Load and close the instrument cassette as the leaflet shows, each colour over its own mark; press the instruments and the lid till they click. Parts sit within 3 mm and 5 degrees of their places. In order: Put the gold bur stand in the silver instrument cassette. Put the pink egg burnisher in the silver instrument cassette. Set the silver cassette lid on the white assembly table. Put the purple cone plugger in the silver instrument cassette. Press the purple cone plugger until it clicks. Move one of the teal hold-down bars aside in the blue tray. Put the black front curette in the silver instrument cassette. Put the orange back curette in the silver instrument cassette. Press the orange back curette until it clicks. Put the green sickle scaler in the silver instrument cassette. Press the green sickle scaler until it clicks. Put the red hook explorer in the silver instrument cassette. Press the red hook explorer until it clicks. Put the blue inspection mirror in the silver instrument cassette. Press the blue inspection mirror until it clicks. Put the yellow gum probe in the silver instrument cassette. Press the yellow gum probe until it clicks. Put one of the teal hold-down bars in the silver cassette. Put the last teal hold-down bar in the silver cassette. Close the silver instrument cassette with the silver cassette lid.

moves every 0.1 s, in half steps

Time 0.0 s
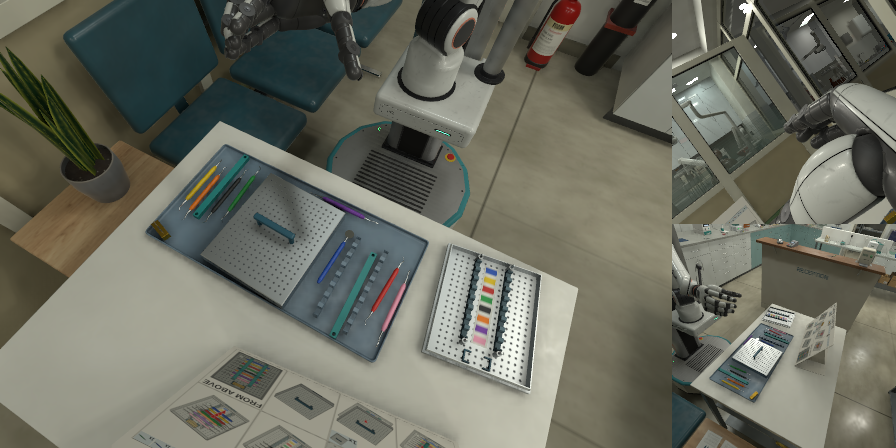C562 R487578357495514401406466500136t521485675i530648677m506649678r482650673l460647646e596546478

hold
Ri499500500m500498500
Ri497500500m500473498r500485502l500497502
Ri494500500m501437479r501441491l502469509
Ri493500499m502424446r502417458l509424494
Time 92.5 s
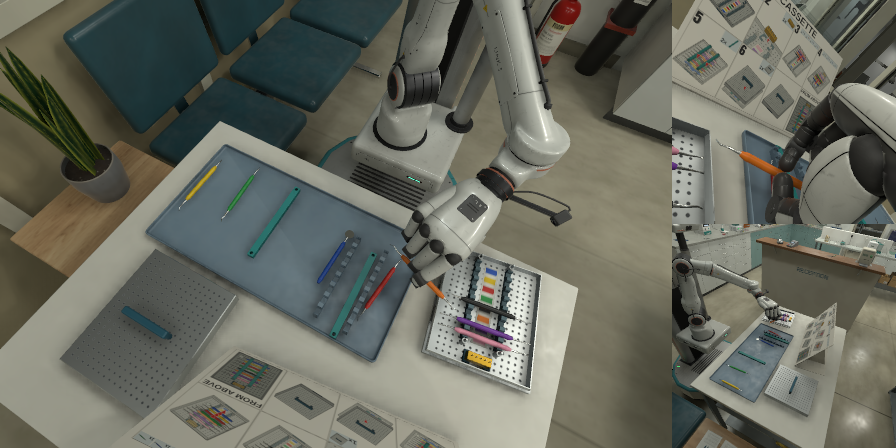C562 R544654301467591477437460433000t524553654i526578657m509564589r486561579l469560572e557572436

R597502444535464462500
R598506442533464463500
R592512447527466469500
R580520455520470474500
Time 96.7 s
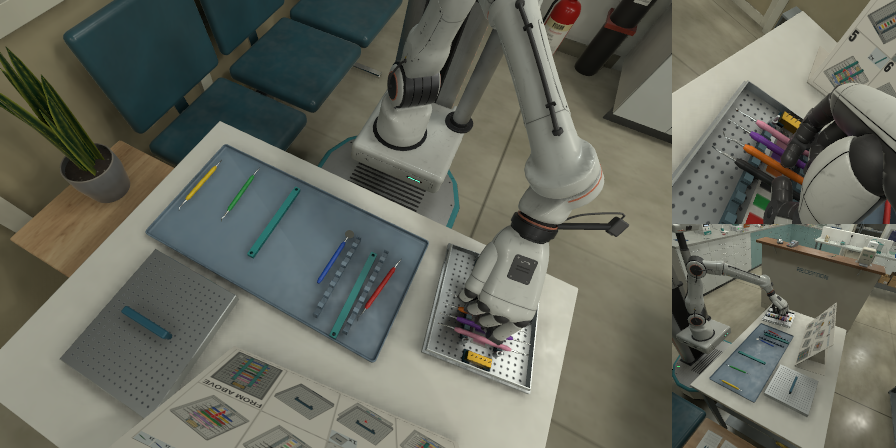C562 R575666291500600501463501407003t524549655i525585656m509563596r486559585l469557578e561574421

R500522504m500500503r499501505l500501504
R499524503502500499500m500500503r500500503l501500502
R500528504i500501502m499500503l501500502
Rm499500503l501498503
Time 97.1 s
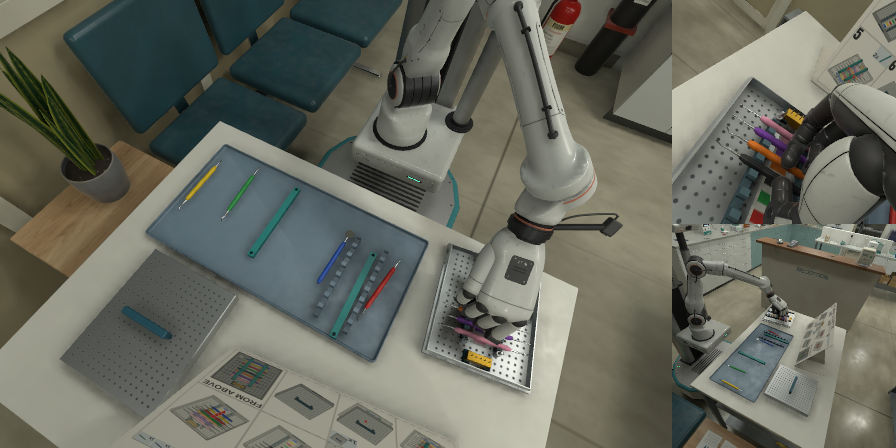C562 R575668291500600500464500407002t524549655i526582653m509562600r486558592l470556582e561574421

Ri499502504m500500503r500499502l500499502
Ri499503505m500500503
Rm500500503
R500518504i498504506
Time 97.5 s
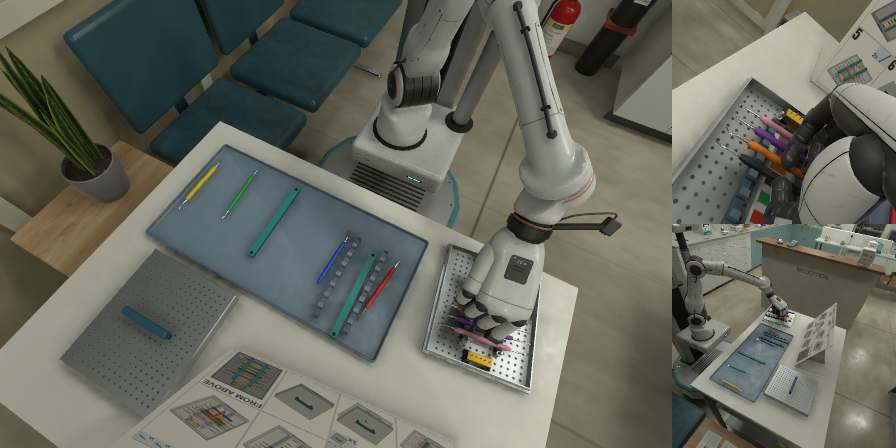C562 R575667291501600499464499407002t524549655i526582654m509561604r486557593l469555584e561574421

R498506501i498504507
R498492501
R498478501i498505505
R486462507501504502500i499505503
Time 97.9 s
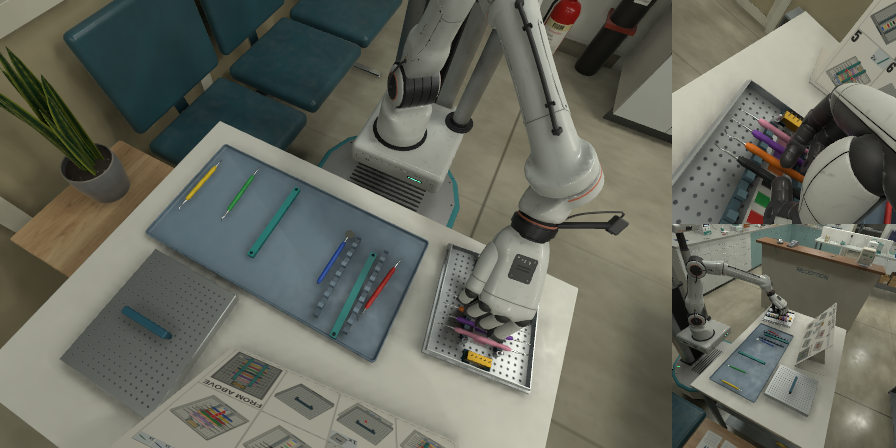C562 R575664291500600501463501407003t524549655i524586660m509562605r486557593l469555584e561575421

R464448518496512504500i500500499
R438446538486522512500i501498497
R415458554475534522500i501498496m500500501
R404472562470540529500
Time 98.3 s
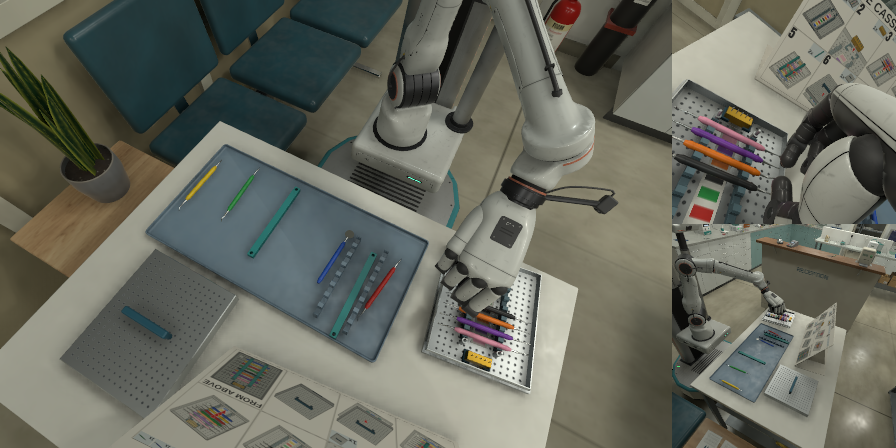C562 R560654299489599488447484417002t524549655i526585657m509562605r486557593l469555584e558572433

R404486559468538534500i500499499
R404496559467538537500
R404500559467540537500
R400500559467542537500
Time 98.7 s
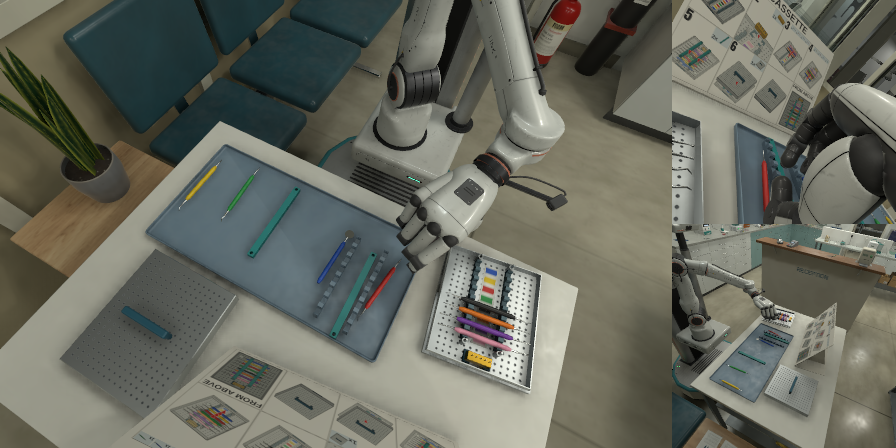C562 R538652311460587472434451442002t524550655i526584657m509562605r486557593l469555584e556572443

R396500561469542536500
R394502560475544530500
R388504558484546522500
R387504557493546513500
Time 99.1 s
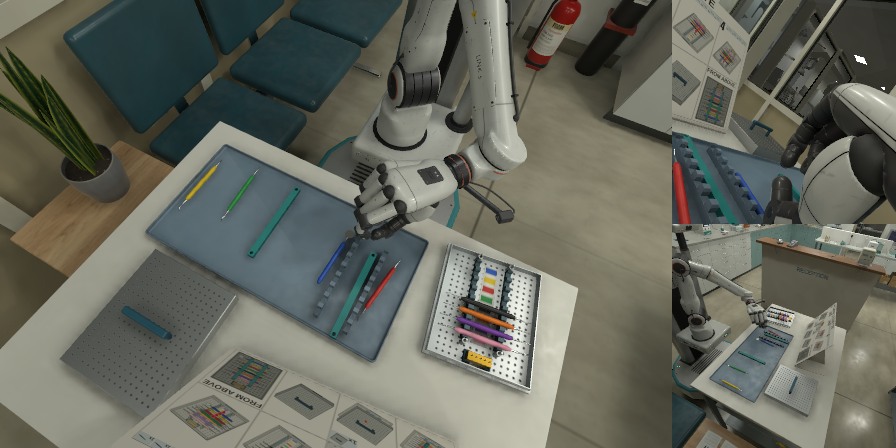C562 R514652324437574475432432473002t524550655i526584657m509562605r486557593l469555584e557572440

R384504559499548498500
R386502558500548487500
R380500560500548473500
R382500559498546465500
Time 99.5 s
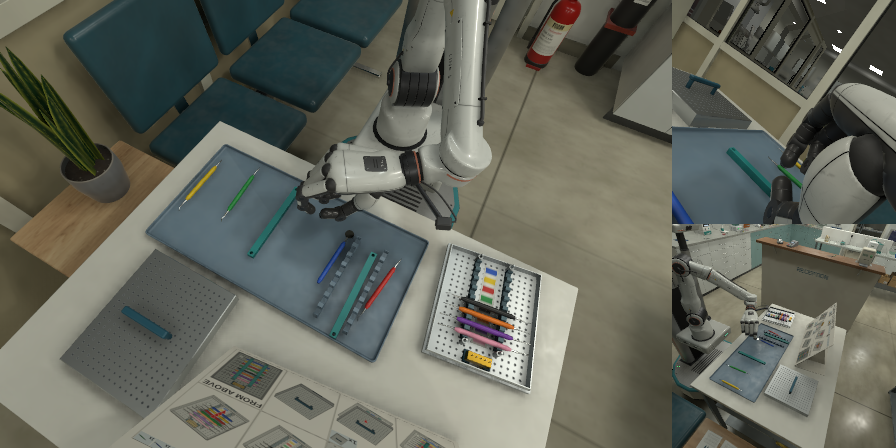C562 R489653337444583496417444499002t524550655i526584657m509562605r486557593l469555584e556572437

R382500559496544462500
R382502559496544457500
R382506559495544458500
R387512557495540462500
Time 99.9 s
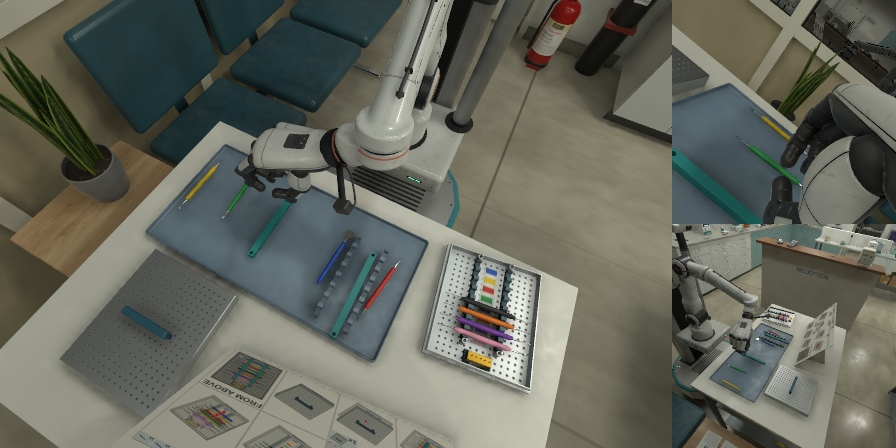C562 R465655350474596506408473530002t524550655i526584657m509562605r486557593l469555584e553572434

R402520549496534470500
R421526540497528481500
R447528529500522491500
R471520517499512498500
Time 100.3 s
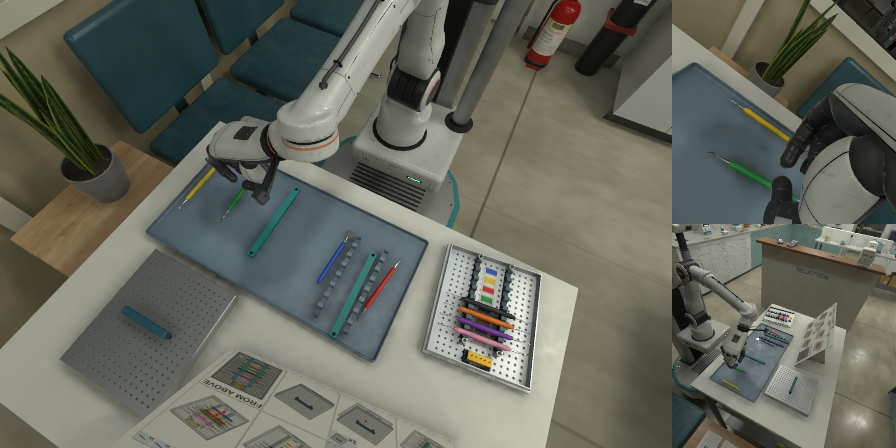C562 R451661358490599508413487547002t524550655i526584657m509562606r486557593l469555584e545574425

R486510507501506502500
R497502504501502502500
R501500502
hold
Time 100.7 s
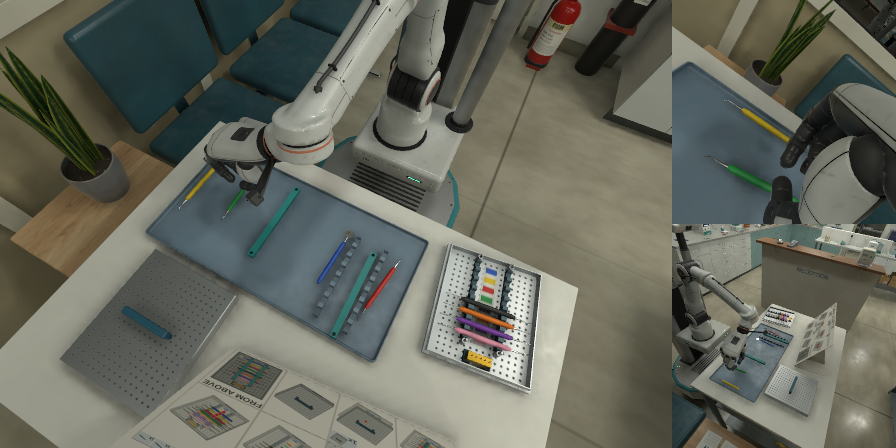C562 R450662359489599508414487548002t524550655i526584657m509562605r486557593l469555584e544574424

R500502500
R502512499499500503500
R503522501
R503530501501498502500
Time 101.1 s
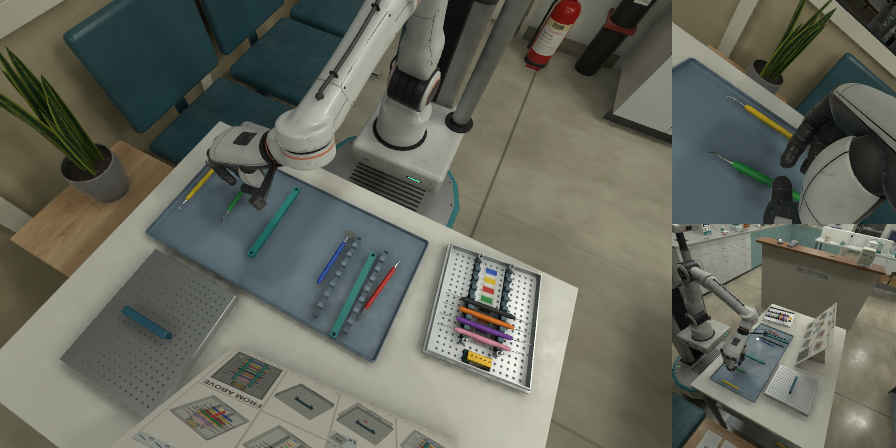C562 R450665358488599508414486548002t524550655i526584657m509562605r486557593l469555584e544574424

R503532501
R501530502
R501522502498500501500
R501512502
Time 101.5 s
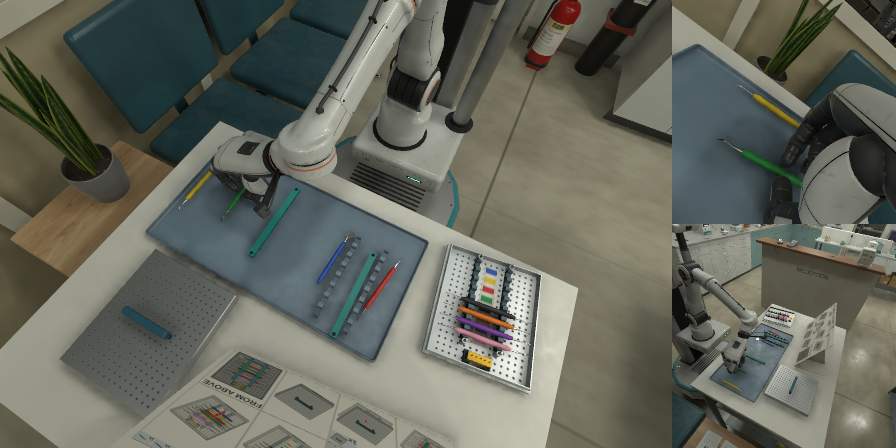C562 R451671358487599508413485548002t524550654i526584657m509562606r486557593l469555584e543575422

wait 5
Rt500499500
R500500500
hold
Rt500499501
Rt500500501i500499500
Rt500504501i500495500
hold
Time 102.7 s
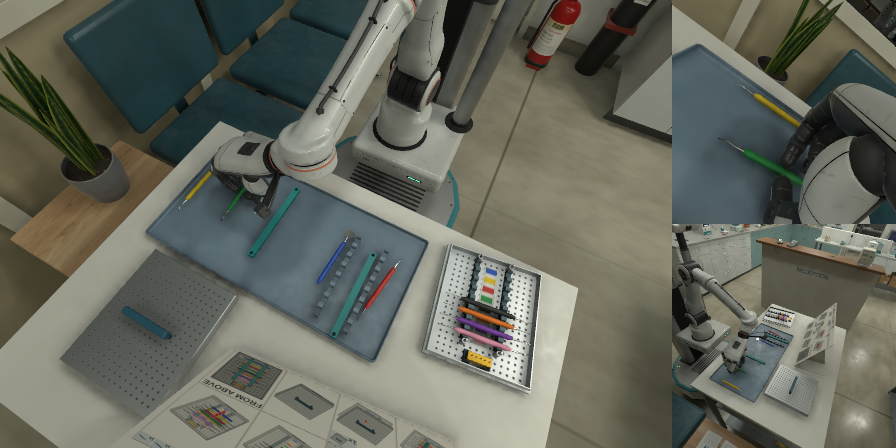C562 R451671358487599508413485548001t524550655i526583657m509562605r486557593l469555584e543575422

R501500502t500504500i500495500
Rt500504500i500500499
Ri500501500
Rt500499500
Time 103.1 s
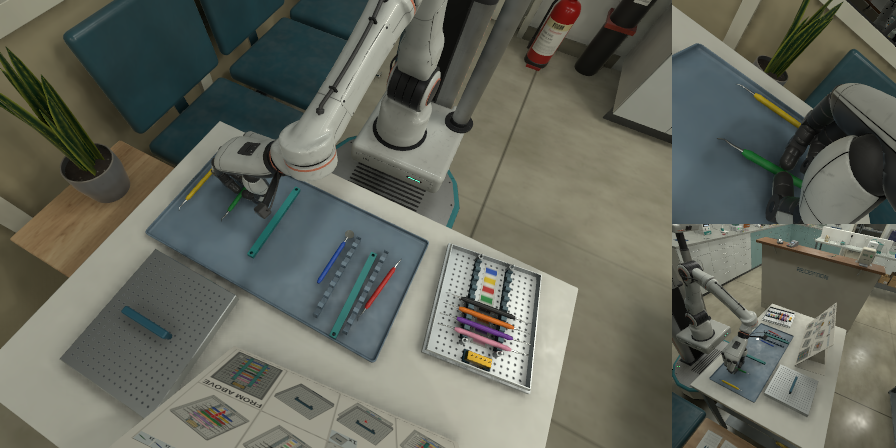C562 R451671358487599508413485548000t524555655i526581657m509562606r486557593l469555584e543575422

Rt500500499i500496499m500500499
Rt501502498i501495498m500500496r500500497l501501497
R501488502m500499495r500500496l501501496
R501474502t501504498i501496498m500500495r500500496
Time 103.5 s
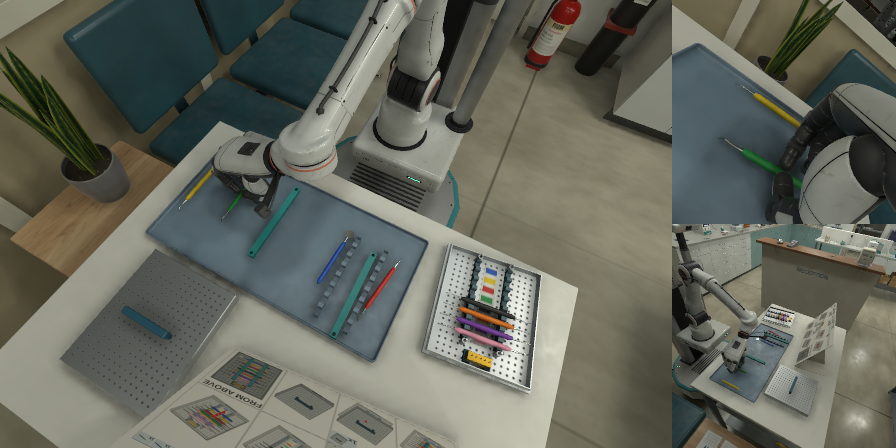C562 R451671358487599508413485548000t525554654i526579657m509562602r486557591l470556582e544575423

R512454496501496502500i500495498m500500495r500500496l500501497
R526442489502492504500t500505498i501495498m500500496r500500496l500501497
R554440477505482513500i501494497m500500496r500501496l501501497
R581448466506472526500t500507497m500500496r500501496l501501497
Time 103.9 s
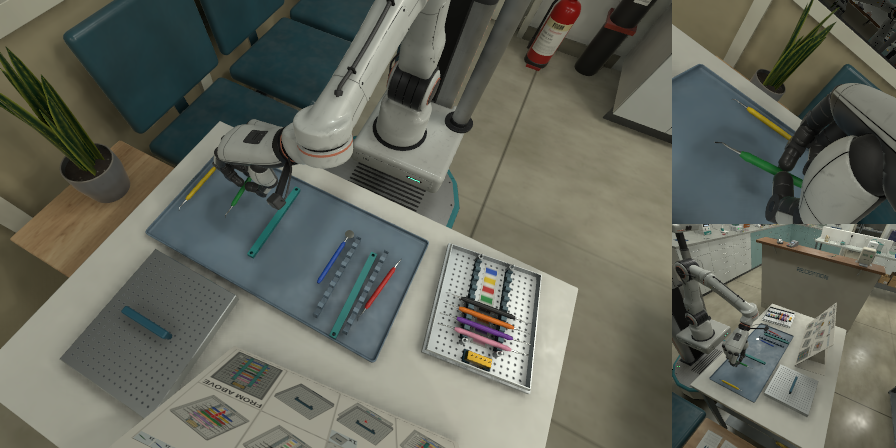C562 R456659356482598508411480541000t525555654i526579657m509562596r486558586l470557578e548573428

R600464459509466536500i501493497m500500496r500501496l500501497
R608482457510464542500t501507497m500501496r499501496l500501497
R609496454508464543500
R611502453507464541500i501493496m500501497r499502498l500501498
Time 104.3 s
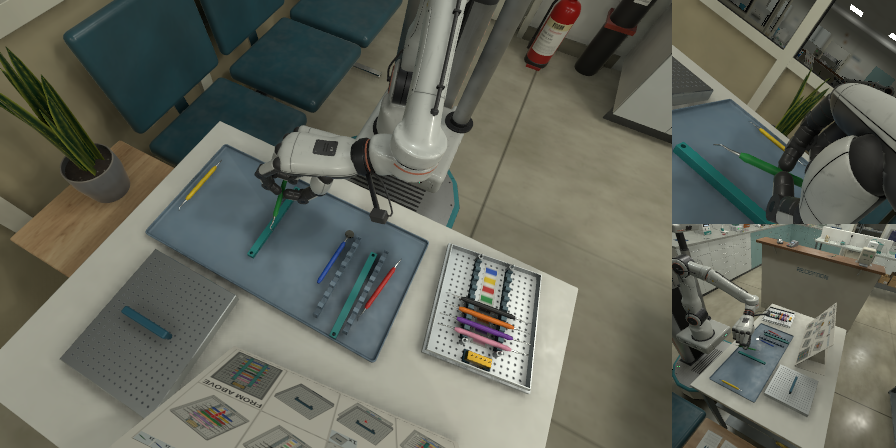C562 R477653346451587506414451515000t524555654i526579657m509563591r486559581l469559574e555572435

R613502452506462535500
R611504453503460528500
R609504454501460520500m500501499r500501499
R607504455500460513500
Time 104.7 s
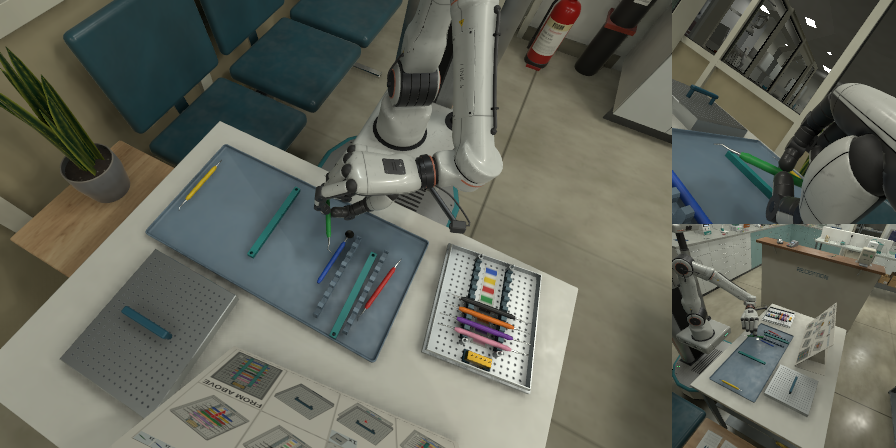C562 R501653334432573491428432490000t524555654i526579657m509563589r485560580l469560573e557572435

R605502454499460507500
R608502452499458503500
R605502454502458499500
R605502454504458496500
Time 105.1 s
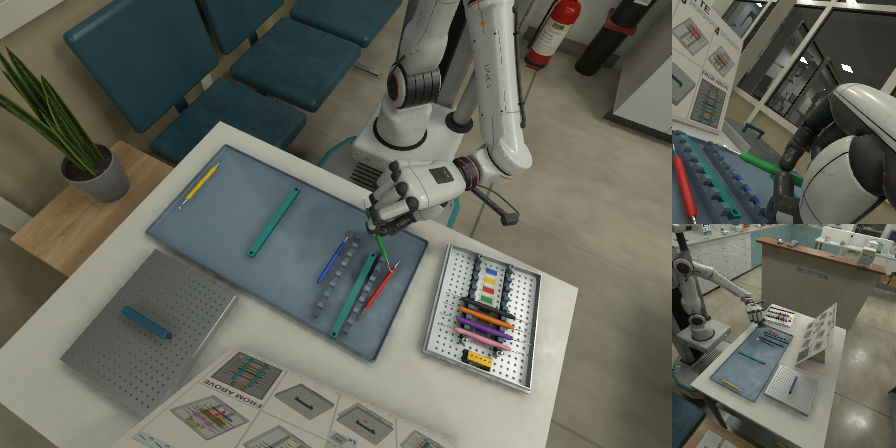C562 R524653323434570471437428470000t524555654i526579657m509564589r486561580l469560573e558572437

R605502451508458489500
R604502450512458485500
R603500450519458479500
R602500449525458474500
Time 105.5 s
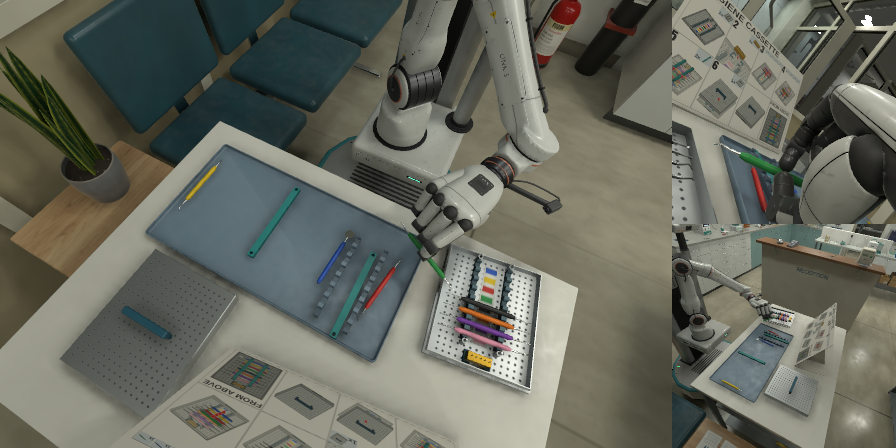C562 R547654312451578461444437446000t524555654i526579657m509564589r486561580l469560573e557572440

R602504449528458470500
R597508449529458472500
R587514454521462476500
R571522464515470481500
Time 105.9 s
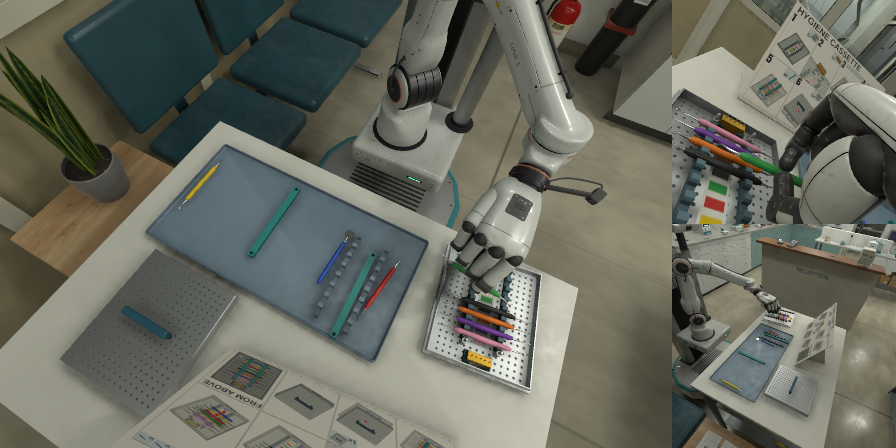C562 R569657301476592468453460421000t524555654i526579657m509564589r486561580l469560573e558572438

R552526474509478487500
R532522484503484492500
R517514494
R506506499
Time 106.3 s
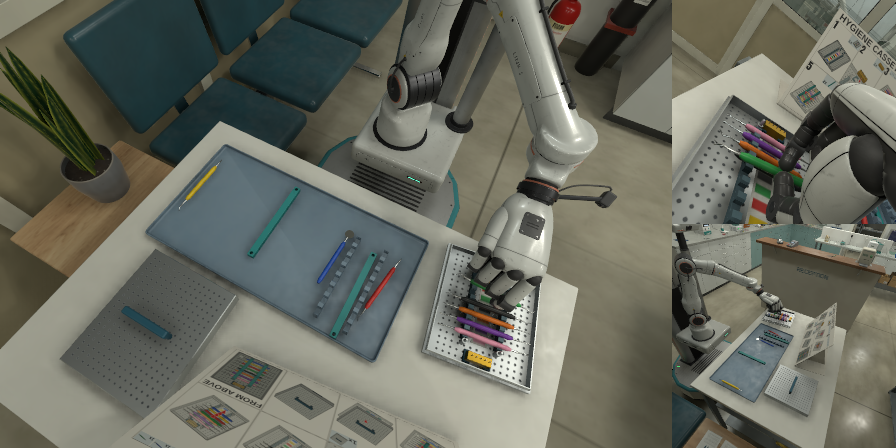C562 R578662297484594470461467414000t524555654i526579657m509564589r486561580l469560573e559572435

R500502500499498498500
hold
hold
R498500501498500496500
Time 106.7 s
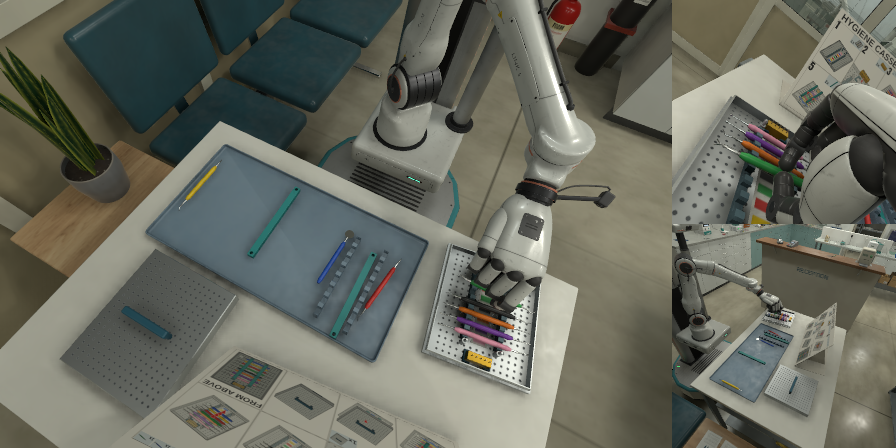C562 R578663297485594470461467414000t524555654i526579657m509564589r486561580l469560573e559572435

R496504502496500491500
R494512501495498489500
R494520501496498488500
R495524503
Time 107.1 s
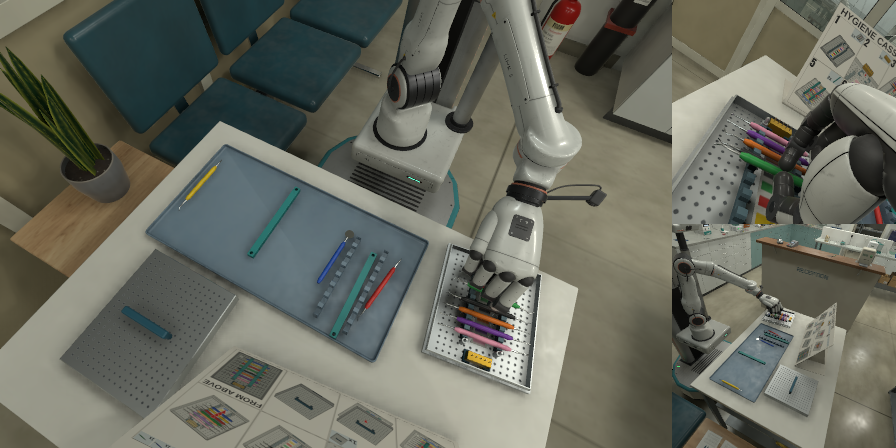C562 R578665296492594467460467415000t524555654i526579657m509564589r486561580l469560573e558572436

R499518503498500496500
R499508503
hold
hold
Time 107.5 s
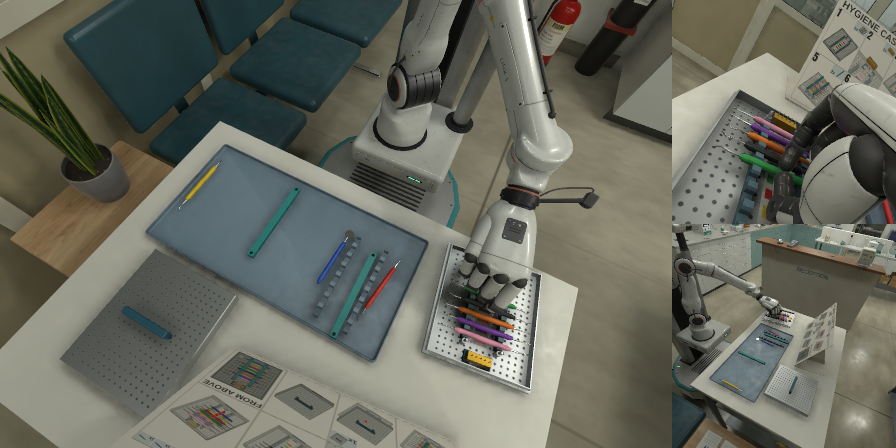C562 R578668297494594467459467415000t524555654i526579657m509564589r486561580l469560573e559572435

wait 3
R496498502
hold
hold
Rt501506498r500501499
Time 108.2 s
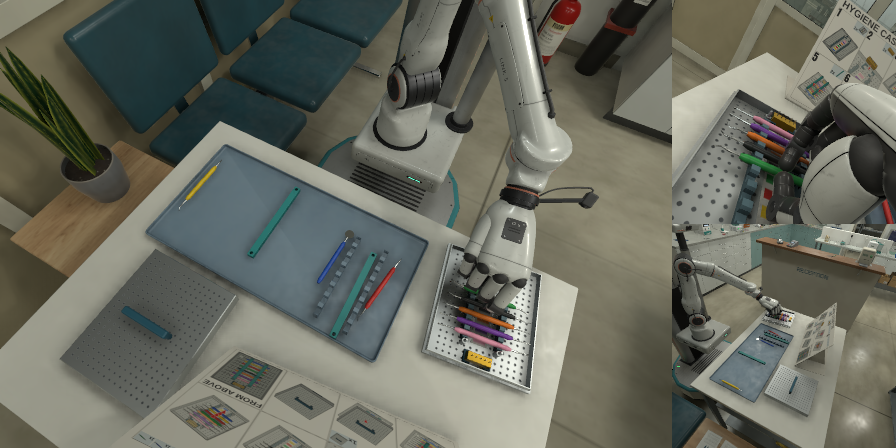C562 R578668297494594467459467415000t524555654i526579657m509564589r486561580l469560573e559572435

Rt501503499i501497498
Rt500499500i500501500r500499500
Rr500499500
Rt500498500i500502500
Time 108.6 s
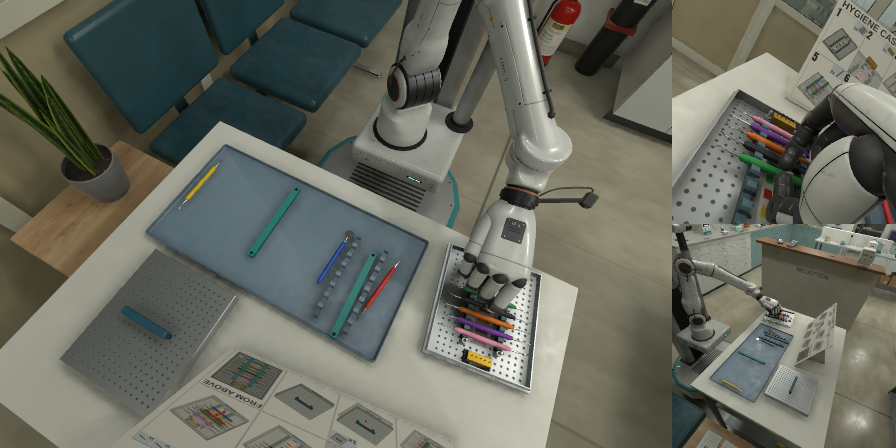C562 R578668297494594467459467415000t524554655i526580657m509564589r486560580l469559573e559572435

Rt500497500i499503500
Rt500496500i499505500m500499503r500500502l500499502
Rm500499508r500499502l500500504
Ri500502500m500497510r500498508l500499505
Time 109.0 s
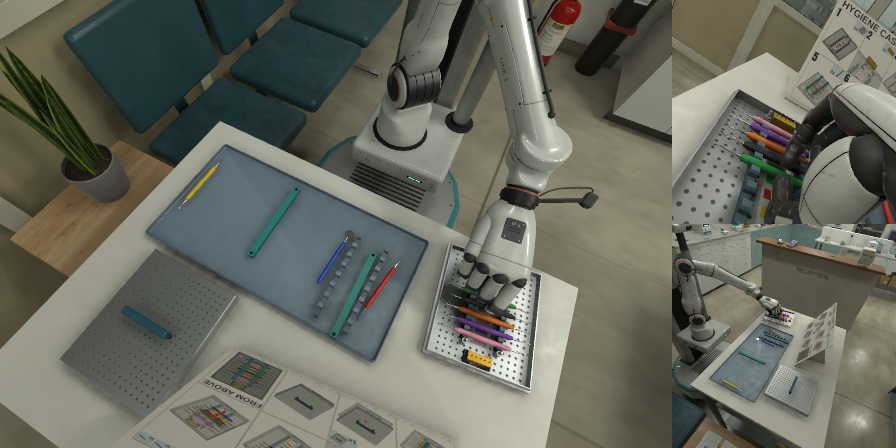C562 R578668297494594467459467415002t524550655i525585657m509562594r486559582l468559575e559572435

Rm500499510r500498506l502496506
Rm499500507l502496505
R498488501m499501505r500500503l501498504
R496474497501498502500m500500503r500500503
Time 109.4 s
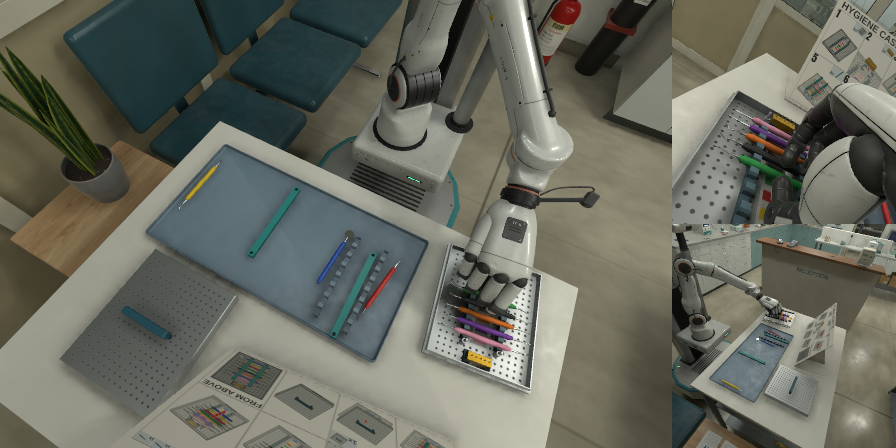C562 R578667297494594467459467415002t524550655i525585657m509562603r486558589l470555582e558572435

R494474487504494507500m500500502r500500503l500500502
R493486477506490513500r500500503l500500502
R494504479505492511500r500500503l500500502
R496516491
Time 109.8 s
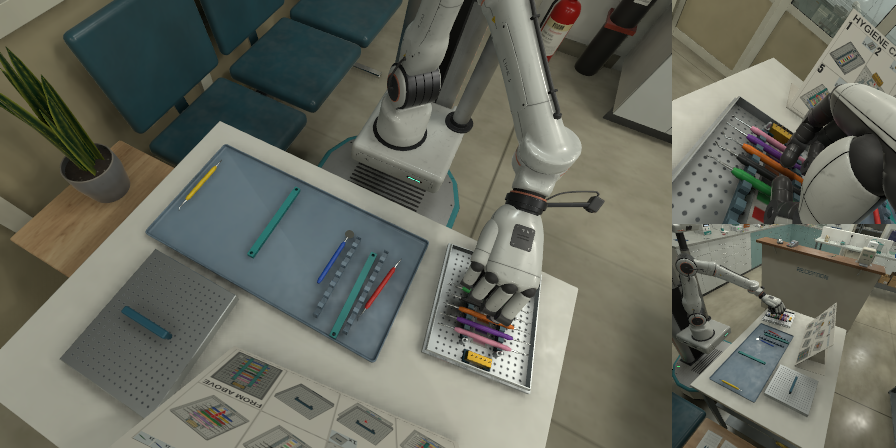C562 R576665292489595470466468411002t524550655i525585657m509561605r486557593l469555584e559572433

R498524501
R499526503
R498526501t501497502
Rt501496504
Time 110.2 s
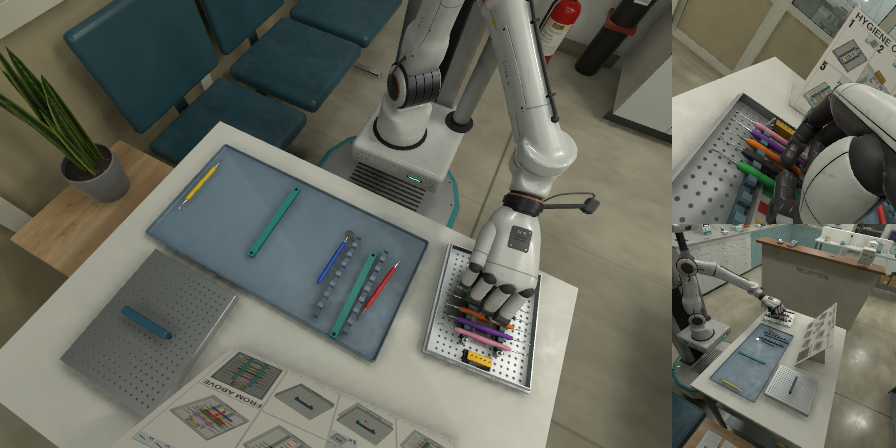C562 R577667293489595470466468412000t524554650i525585657m509561605r486558593l469555584e559572432

Rt501494506
Rt501493507
Rt502489508i500501499
R497512499t502486508i500503499
R496502502t502484509i499503500
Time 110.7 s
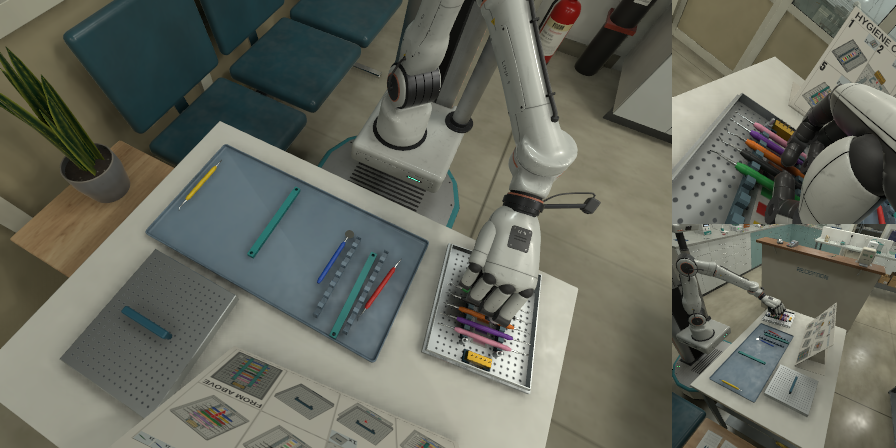C562 R576666293489595470466468411001t525552652i526587656m509562605r486558593l469555584e559572432

R497492504t501483508m500500501
R497480504t500483507
R482470505504502498500
R459460507509502495500t500499500
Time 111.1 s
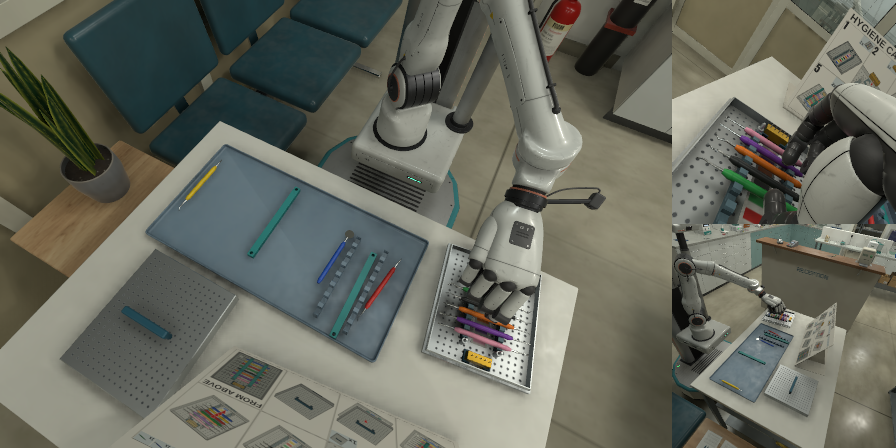C562 R574662294490596472465470411019t525534659i525588657m509561606r486558593l469555584e558572434

R428464509517504494500t499508497
R404472510522508491500t499510496
R389484511526508489500t499507497
R384492514528508488500
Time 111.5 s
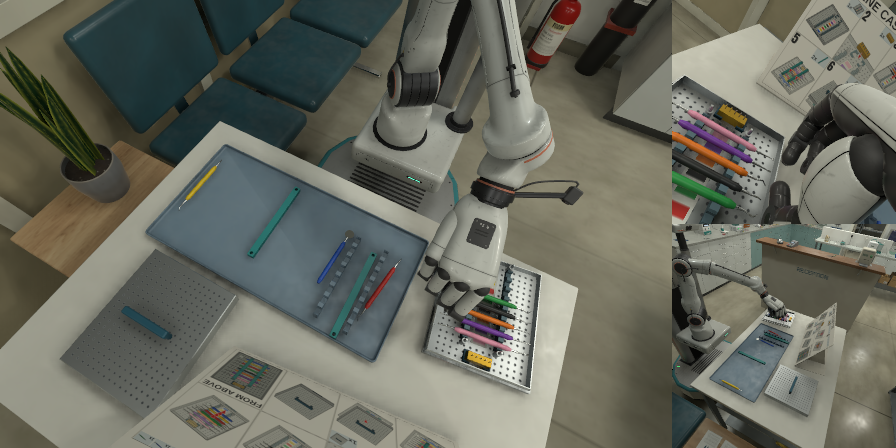C562 R553657296496599489459488409009t524544655i525588657m509561606r486558593l469555585e557572437

R384498514528508488500t500501499
R387504512526508489500
R400508510522506491500
R415514509521506492500
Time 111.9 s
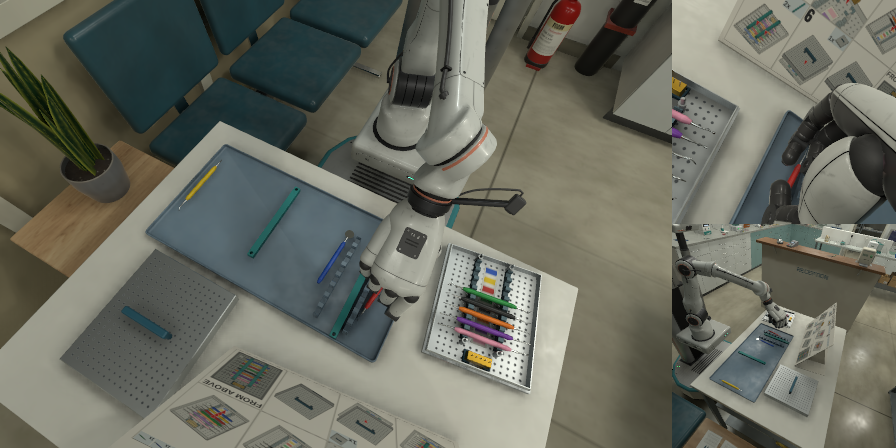C562 R531658300505600508454509411008t524545655i525588657m509561606r486558593l469555585e554573429

R439516508515504495500
R458516505510504497500
R478508505504502500500
R490502503
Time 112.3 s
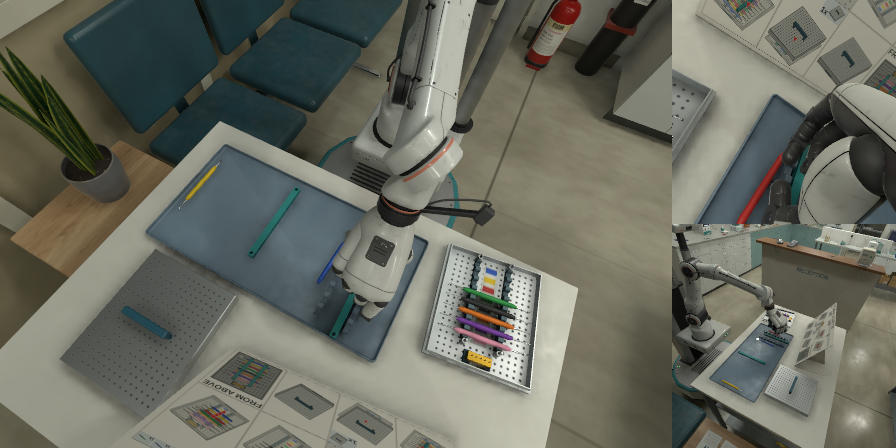C562 R523661301509599514453516413008t524545655i525588657m509561606r486558593l469555585e552574423

hold
hold
hold
hold
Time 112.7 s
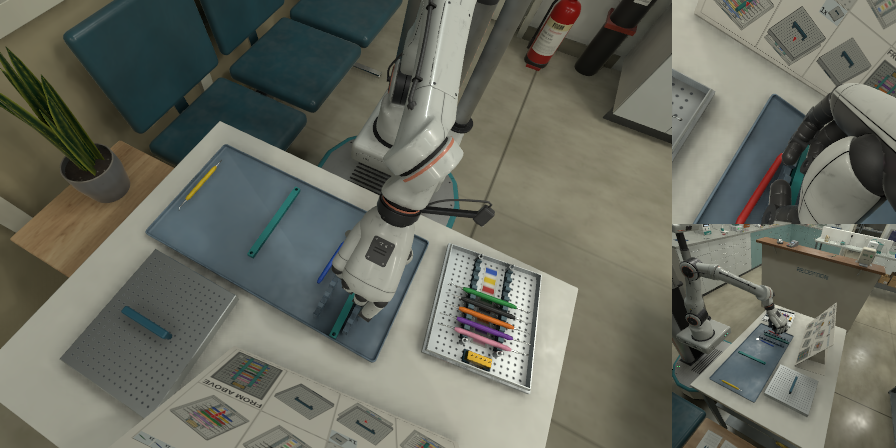C562 R523661301508599514453516413008t524545655i525588657m509561606r486558593l469555585e552574423

R493502490
R484508477
R478520471499500503500
R480530470
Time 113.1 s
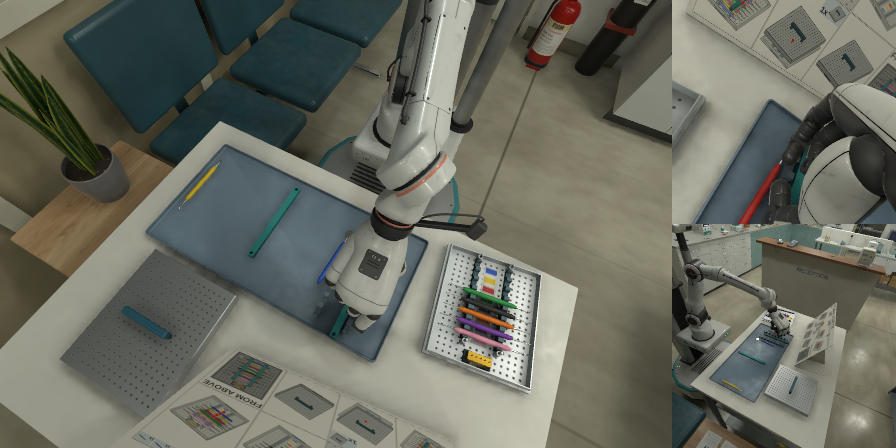C562 R519664296507599514453516413008t524545655i525588657m509561606r486558593l469555585e550575418

R488534481
R495530494
R499516503498502501500
R499504503
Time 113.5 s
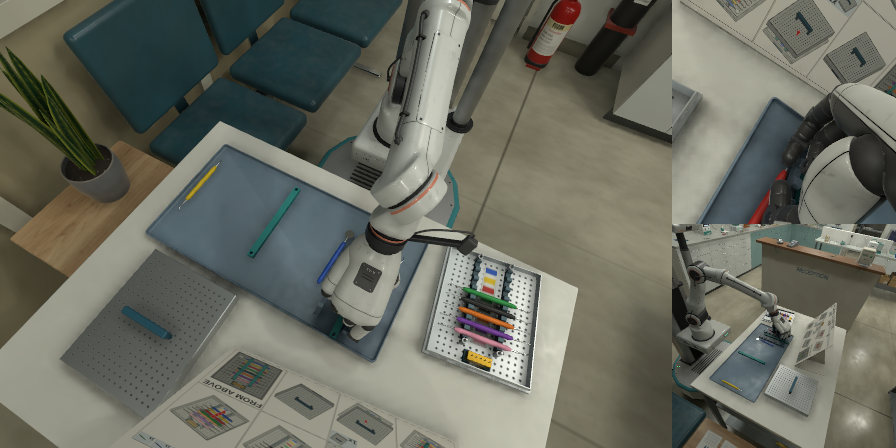C562 R518670294507599514452515414008t524545655i525588657m509561606r486558593l469555585e549577414

hold
hold
hold
R502498504
R504498507
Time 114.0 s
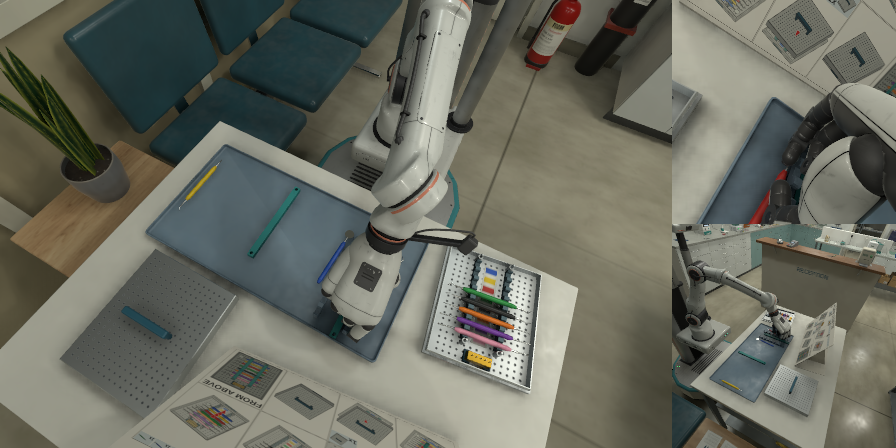C562 R518670294506599514452515414008t524545655i525588657m509561606r486558593l469555585e550576414

R508498516
R514498524
R519498529
R521498532
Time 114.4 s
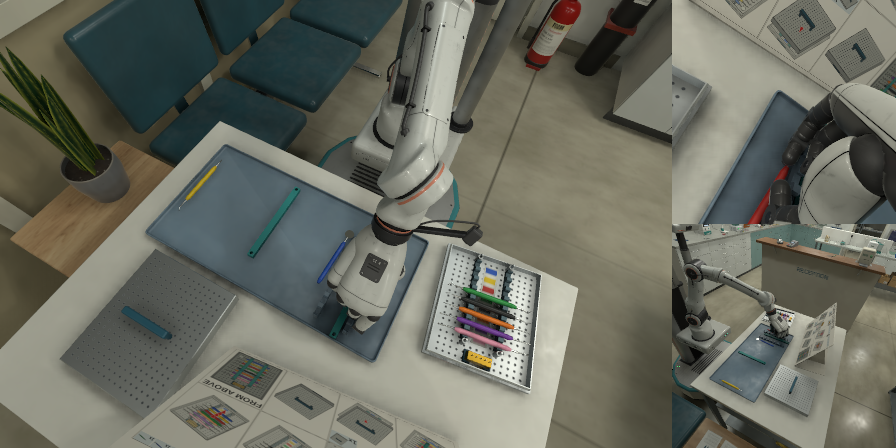C562 R521670298506599513452515414008t524545654i525588657m509561606r486558593l469555585e551575419

R520500535
R520500535i500500499
R520498530
R518498527
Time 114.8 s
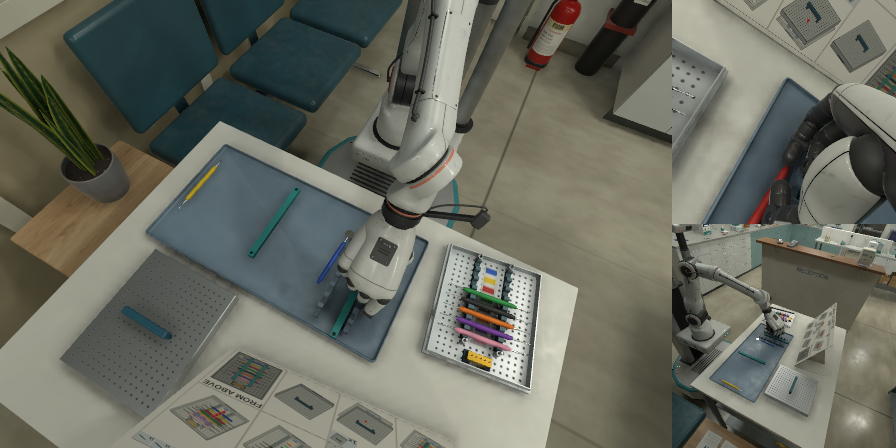C562 R526670305506599513452514414008t524545655i525588656m509561606r486558593l469555585e553573426

R512498519
hold
R498496501i500500501
R496492497
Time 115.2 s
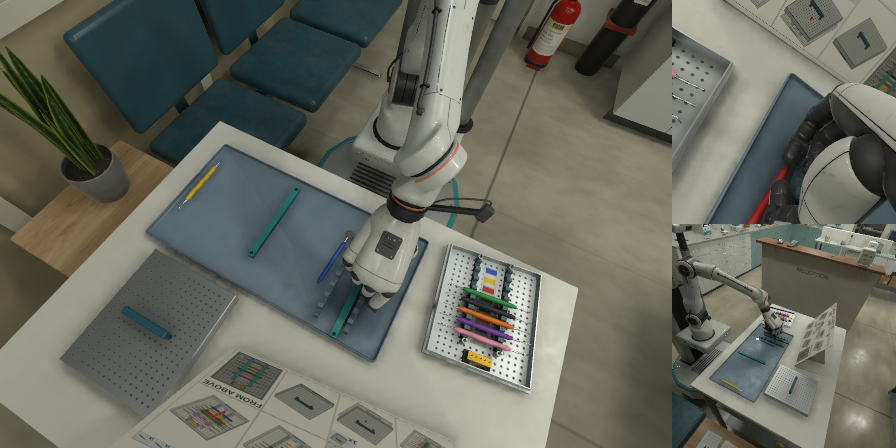C562 R527670307506599513452515414009t524545655i525588656m509561606r486558593l469555585e553573428

R496480497
R498468501500502500500
R502466508498516501500
R506472513498534501500
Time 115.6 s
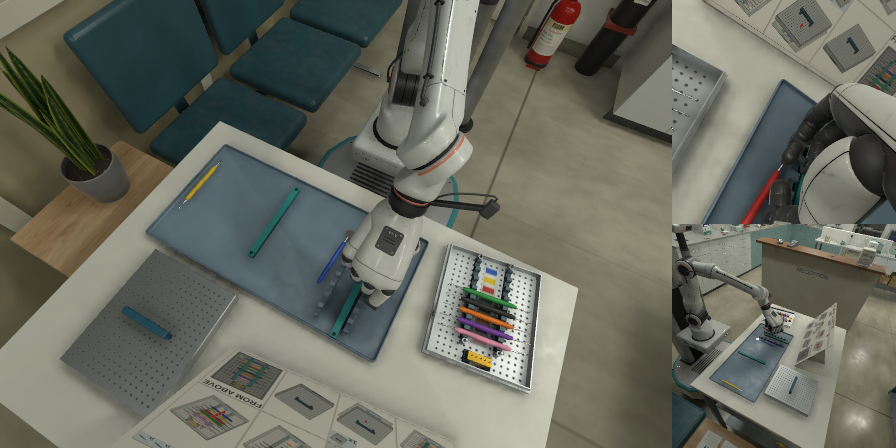C562 R527664307507599513448514416009t524545655i525588657m509561606r486558593l469555585e554573429

R511476517497548504500
R513480518498556505500
R514486520498560505500
R513492518498562505500
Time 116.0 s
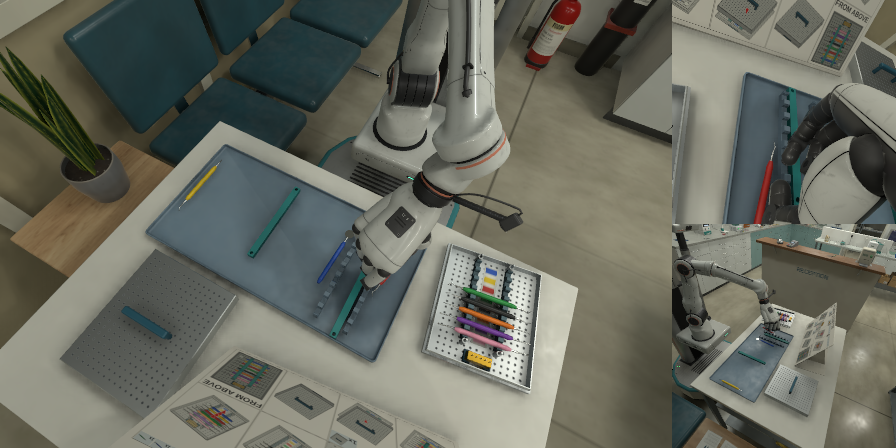C562 R530660310508599507418511443009t524545655i525588657m509561606r486558593l469555585e555573431

R513496518500562504500
R514498520501562506500
R516500519503562505500
R516502519503562505500
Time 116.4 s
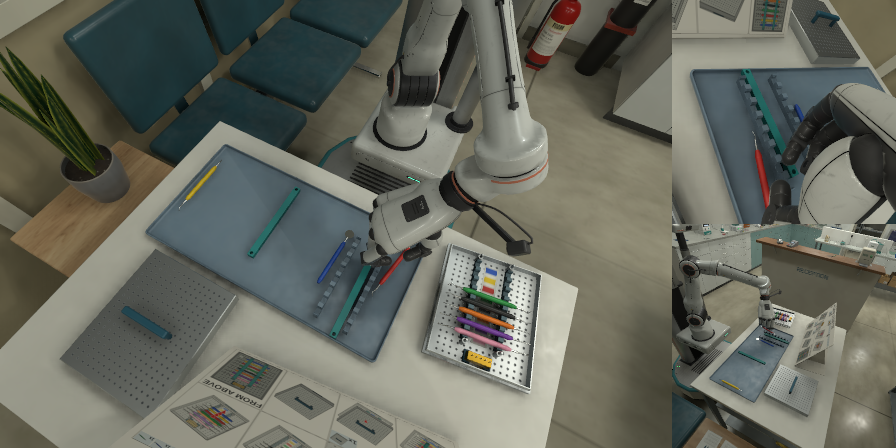C562 R533659314506600501401506486009t524545655i525588657m509561606r486558593l469555585e557574424

R513502518503562505500
R515502517503560505500
R515504517504560504500
R515506517504560504500
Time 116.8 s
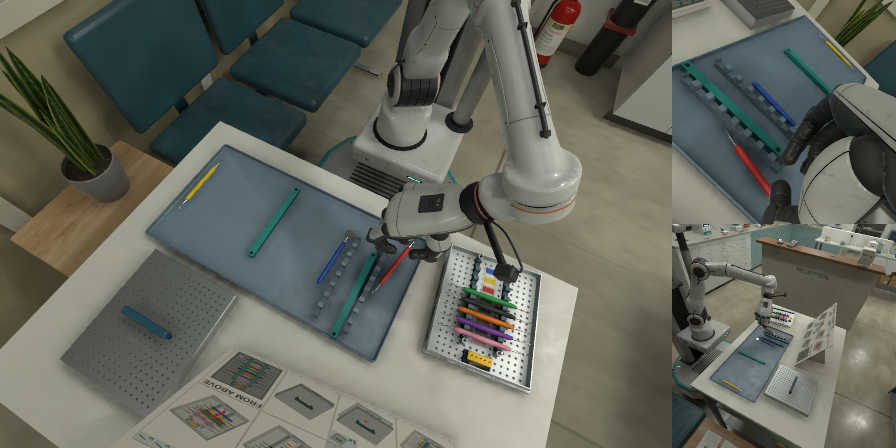C562 R536660317502600499405502532009t524545655i525588657m509561606r486558593l469555585e559576414

R512506514504552503500
R511506512505544502500
R507504510504532500500
R505504506503522501500
